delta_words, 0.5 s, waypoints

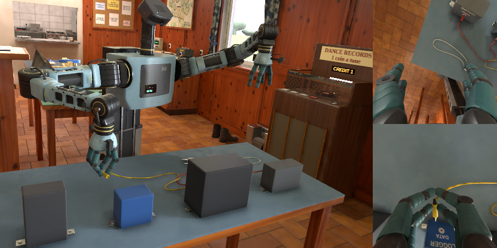R -240 471 960, -6 99 8, 76 0 65, 0, tips 19 -6 130, 19 7 130, -19 11 131, -19 -11 132. L 347 212 1410, 0 100 0, -61 0 -79, 112, tips 19 66 131, 19 -66 131, -19 -66 131, -19 66 131. Base. Camera 571, 3 29 96, 100 -9 0

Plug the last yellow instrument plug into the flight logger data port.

R right 48 up 31 near 90 tipaway 10 cw 2 tipright 11t500502499i500497498m500493498r500507497 L right 0 tipaway 0 B500500500
